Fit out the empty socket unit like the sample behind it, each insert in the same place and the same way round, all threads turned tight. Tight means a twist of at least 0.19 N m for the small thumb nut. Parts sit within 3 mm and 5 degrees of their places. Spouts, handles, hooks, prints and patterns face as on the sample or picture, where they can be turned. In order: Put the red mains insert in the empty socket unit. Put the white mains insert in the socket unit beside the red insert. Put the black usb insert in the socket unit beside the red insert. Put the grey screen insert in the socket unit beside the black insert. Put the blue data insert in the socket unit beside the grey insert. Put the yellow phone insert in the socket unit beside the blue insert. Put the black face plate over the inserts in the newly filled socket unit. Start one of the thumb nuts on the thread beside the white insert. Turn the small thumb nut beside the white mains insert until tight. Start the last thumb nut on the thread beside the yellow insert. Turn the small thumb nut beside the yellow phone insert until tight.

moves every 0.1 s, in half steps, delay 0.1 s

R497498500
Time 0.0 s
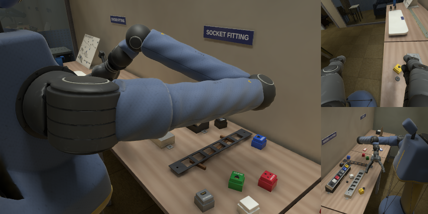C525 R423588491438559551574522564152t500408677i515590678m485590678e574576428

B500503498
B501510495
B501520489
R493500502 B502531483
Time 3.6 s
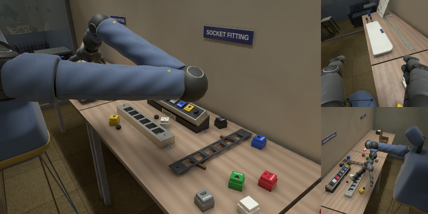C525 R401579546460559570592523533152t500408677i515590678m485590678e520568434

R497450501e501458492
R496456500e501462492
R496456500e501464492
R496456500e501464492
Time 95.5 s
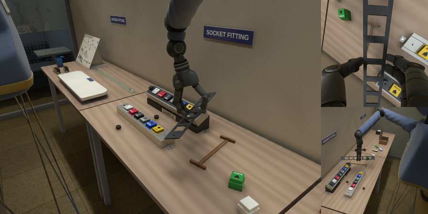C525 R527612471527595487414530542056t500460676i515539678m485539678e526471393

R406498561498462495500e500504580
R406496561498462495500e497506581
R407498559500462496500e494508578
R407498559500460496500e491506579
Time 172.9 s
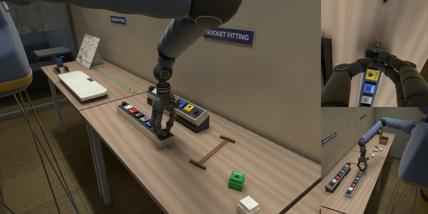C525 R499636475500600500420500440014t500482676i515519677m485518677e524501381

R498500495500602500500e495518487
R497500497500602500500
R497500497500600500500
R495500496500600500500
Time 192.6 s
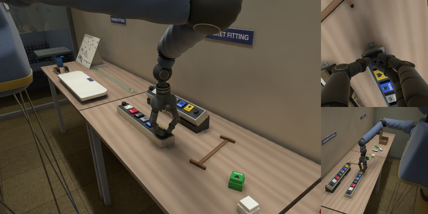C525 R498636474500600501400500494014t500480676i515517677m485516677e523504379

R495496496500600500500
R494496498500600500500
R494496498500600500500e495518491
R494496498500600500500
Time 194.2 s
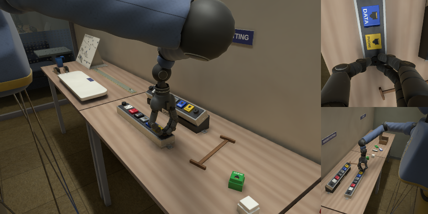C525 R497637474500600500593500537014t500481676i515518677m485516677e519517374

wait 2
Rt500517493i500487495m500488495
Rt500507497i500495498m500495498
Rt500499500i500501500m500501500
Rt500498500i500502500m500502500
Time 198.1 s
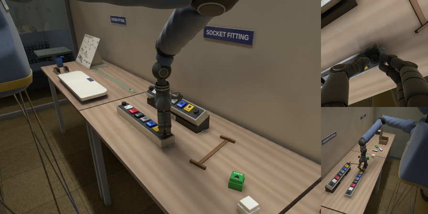C525 R498634474500600500516500401025t500476676i515523678m485523678e525496383

R496498498500400500500e502484505
R498496499500400500500
R498500499500402500500
R497502501500402500500e502484512
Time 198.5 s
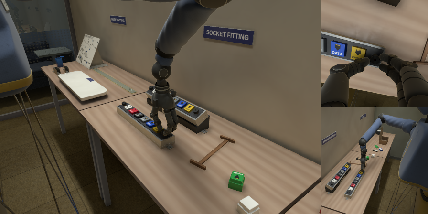C525 R497635474500600500578500437025t500476676i515523678m485523678e525492385

R498504499500412500500
R497506501500426500500
R496506498500456500500
hold
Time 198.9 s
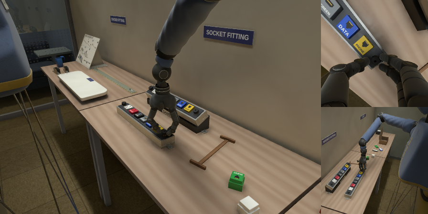C525 R497636474500600500600500491025t500476676i515523678m485523678e526489388

R498498499500498500500
R497496501
Rt500502500i500497500m500498500
Rt500504500i500496500m500496500
Ri500496500
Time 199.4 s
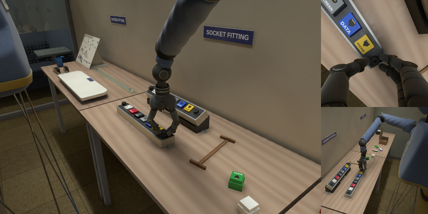C525 R498636473500600500600500494024t500476676i515523678m485523678e526489388

Rt500504500i500495500m500496500
Rt500499500i500501500m500496500
Ri500501500m500496501
Rm500496500
Rt500507498i500494498m500497498
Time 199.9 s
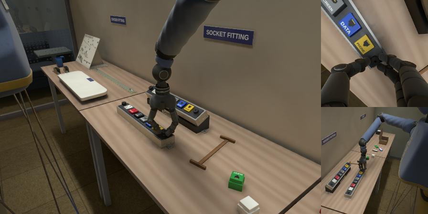C525 R498636473500600500600500494019t500477676i515521678m485517678e526489388

Rt500512496i500490497m500493497
Rm500494497
R497498501501502498500t500511496i500490497m500492497
R497496501501524498500t500513495i500489496m500491496
R497496501500552500500e499508491
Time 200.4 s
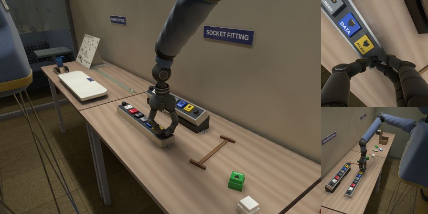C525 R497637473500600500600500491015t500480676i515519678m485516677e526489388

R497498501500578500500i500489496m500491497
R497496501500592500500t500515494i500487496m500490497
R499496502500598500500t500518493i500485495m500488496
R499498502500600500500t500520492i500484494m500487495e496522488
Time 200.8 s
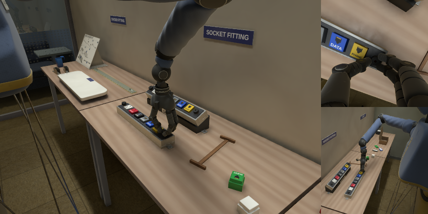C525 R497636474500600500579500438014t500480676i515518678m485515677e525492386

R500498500500600500500
R500498500500600500500t500520491m500488495
R500498500500598500500e496518488
R500498500500598500500
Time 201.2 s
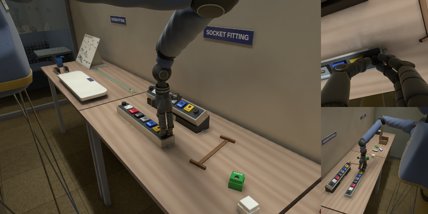C525 R498637474500600500518500402013t500480676i515518678m485514677e524497383

R500496500500600500500
R499496497500600500500
R499498497498600499500e497514490
R499498497498600499500
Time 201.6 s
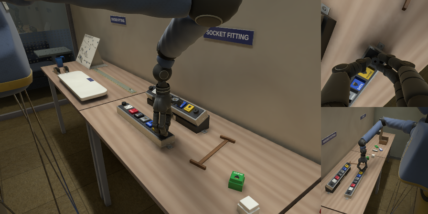C525 R498637474499600501448500415013t500480676i515518678m485514677e524501381

R499496497500600500500
R498498495500600500500
R498498495500598500500e495518487
R498496495498598499500
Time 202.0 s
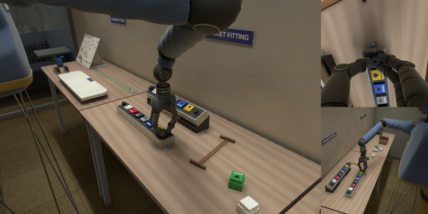C525 R498637474500600500404500471013t500480676i515518678m485514677e523504379

R496496494498600499500
R496498494500600500500e495514487
R496498494500600500500
R495498496500600500500
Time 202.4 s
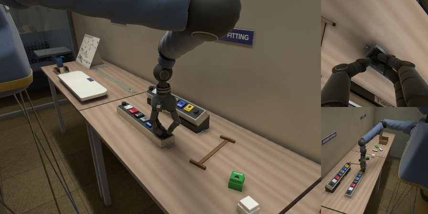C525 R499637474500600500409500542013t500481676i515518678m485515677e522507377

R493498495500600500500
R493498495500598500500e494518489
R493496497500598500500e496512494
R493496497498600499500e497512497
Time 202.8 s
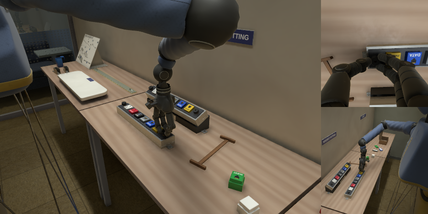C525 R499637474500600501460499592013t500481676i515518678m485515677e521511375

R493498497500600500500e494516493
R494498500500598500500e494518489
R494496500500598500500
R494498500500600500500e494518493
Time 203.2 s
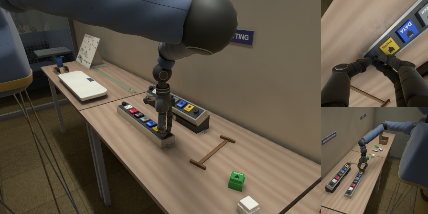C525 R498637473500600500531500595013t500481676i515518678m485515677e520514374

R494498500500600500500
R496496500500598500500
R496498500500586500500e496510494
R496496500500570500500
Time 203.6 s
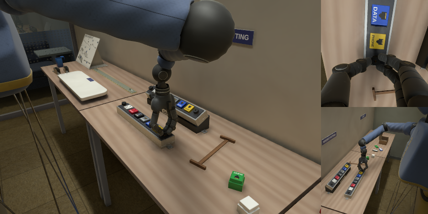C525 R498637473500600500586500552013t500481676i515519678m485515677e519518373

R497496501500542500500i500483493m500489496
hold
Rt500517493i500485494m500490496
Rt500518492i500484494m500489496
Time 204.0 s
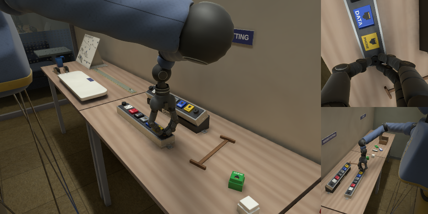C525 R498637473500600500596500529013t500481676i515518678m485515677e518519373

Rt500515494i500487495m500491497
Rt500505498i500495498m500497499
Rt500499500i500501500m500501500
Rt500498500i500502500m500502500
Rt500497500i500503500m500503500
Rm500503500
Ri500502500
Rt500501500
R497496501500496500500t500501500m500503500
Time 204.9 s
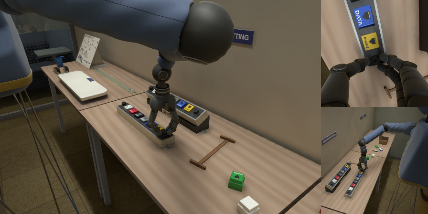C525 R498637473500600500596500529021t500477676i515522678m485519677e519518373

R497492501500476500500t500499500m500503500e504488502
R497486501500450500500m500503500e511462509
R497486501500424500500e513456512
R497490501500408500500t500499501e508468508
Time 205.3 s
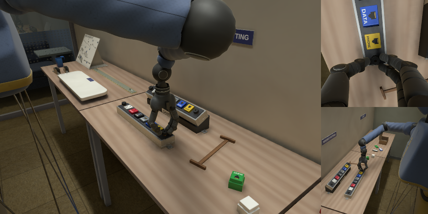C525 R498636473500600500589500545024t500476676i515523678m485522678e520515374

R498494499500400500500e504482502
R498496499500398500500
R500496500500400500500
R500498500498400499500e505484509
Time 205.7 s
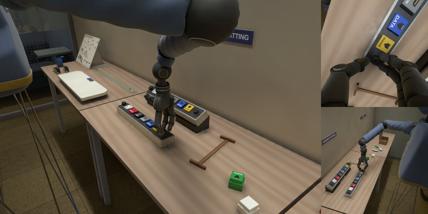C525 R498635473500600500539500592025t500475677i515523678m485523678e521510375

R499498502498400499500
R497496501500398500500
R497496501500400500500e504482502
R498498499500400500500
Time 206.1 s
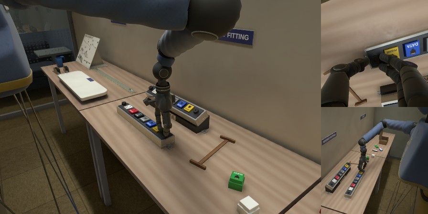C525 R498635473500600500458500591025t500475677i515523678m485523678e522505377

R497496501500400500500
R499496502500400500500e503482508
R497498503500398500500
R497498503500398500500
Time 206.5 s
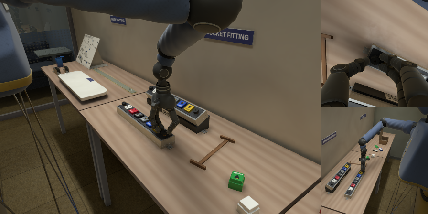C525 R498635473500600500412500548025t500475677i515523678m485523678e523503379

R497496503500400500500
R497496501501404498500
R496498500501406498500
R496498500500406500500
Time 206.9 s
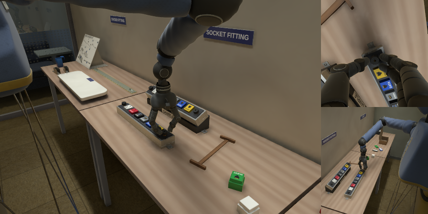C525 R498635474500600500403500477025t500475677i515523678m485523678e524500380

R497496503498402499500
R497496503498400499500
R495496502500400500500e503484510
R496498500500400500500
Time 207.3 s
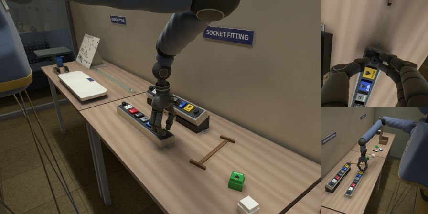C525 R498635474500600500441500419025t500475677i515523678m485523678e524498382

R498502499500400500500
R498506499500410500500e502488505
R496508500500426500500
R497504501500452500500
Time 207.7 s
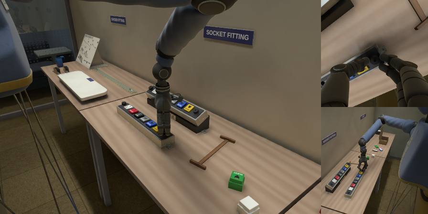C525 R498636474500600500507500400025t500475677i515523678m485523678e525494384

R497502501500480500500
hold
hold
Rt500502500i500498500
Rt500506500i500495500m500496501
